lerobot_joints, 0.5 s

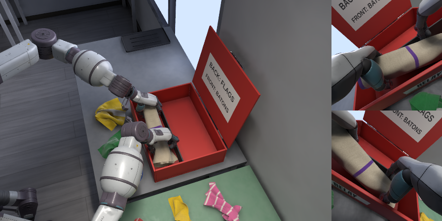R joints 95 31 -70 95 38 -75 56, 846 -38 90, 2 0 -100, 100 8 2, 69, tips 21 14 153, 30 103 155, 5 103 154. L joints 111 45 -92 98 50 -61 61, 846 165 88, 2 1 -100, -100 6 -2, 44, tips 20 -25 153, 29 -94 154, 6 -84 152. Torso joints 405. Base. Camera 642 -724 1254, 20 59 -78, 95 -31 0
{"right_j1.pos": 95.4, "right_j2.pos": 31.1, "right_j3.pos": -70.4, "right_j4.pos": 95.3, "right_j5.pos": 38.4, "right_j6.pos": -75.4, "right_j7.pos": 56.3, "right_grip.pos": 58, "right_thumb_x.pos": 21.0, "right_thumb_y.pos": 13.5, "right_thumb_z.pos": 153.4, "right_index_x.pos": 30.0, "right_index_y.pos": 103.2, "right_index_z.pos": 154.7, "right_middle_x.pos": 5.5, "right_middle_y.pos": 103.4, "right_middle_z.pos": 154.2, "left_j1.pos": 110.9, "left_j2.pos": 44.7, "left_j3.pos": -92.0, "left_j4.pos": 97.7, "left_j5.pos": 49.7, "left_j6.pos": -60.8, "left_j7.pos": 60.5, "left_grip.pos": 37, "left_thumb_x.pos": 20.2, "left_thumb_y.pos": -24.9, "left_thumb_z.pos": 152.9, "left_index_x.pos": 29.5, "left_index_y.pos": -94.4, "left_index_z.pos": 154.0, "left_middle_x.pos": 5.6, "left_middle_y.pos": -84.4, "left_middle_z.pos": 152.0, "t1.pos": 405.0, "forward.pos": 0.0, "left.pos": 0.0, "turn_left.pos": 0.0}

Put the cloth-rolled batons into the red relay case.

{"right_j1.pos": 95.8, "right_j2.pos": 31.1, "right_j3.pos": -70.1, "right_j4.pos": 95.6, "right_j5.pos": 38.7, "right_j6.pos": -76.0, "right_j7.pos": 56.2, "right_grip.pos": 70, "right_thumb_x.pos": 22.0, "right_thumb_y.pos": 3.9, "right_thumb_z.pos": 152.6, "right_index_x.pos": 30.0, "right_index_y.pos": 107.9, "right_index_z.pos": 154.7, "right_middle_x.pos": 5.5, "right_middle_y.pos": 107.9, "right_middle_z.pos": 154.2, "left_j1.pos": 111.0, "left_j2.pos": 44.9, "left_j3.pos": -92.0, "left_j4.pos": 98.0, "left_j5.pos": 49.7, "left_j6.pos": -60.8, "left_j7.pos": 60.4, "left_grip.pos": 24, "left_thumb_x.pos": 23.4, "left_thumb_y.pos": -51.4, "left_thumb_z.pos": 146.9, "left_index_x.pos": 29.3, "left_index_y.pos": -74.9, "left_index_z.pos": 150.9, "left_middle_x.pos": 5.6, "left_middle_y.pos": -82.6, "left_middle_z.pos": 152.0, "t1.pos": 405.0, "forward.pos": 0.0, "left.pos": -0.1, "turn_left.pos": 0.0}
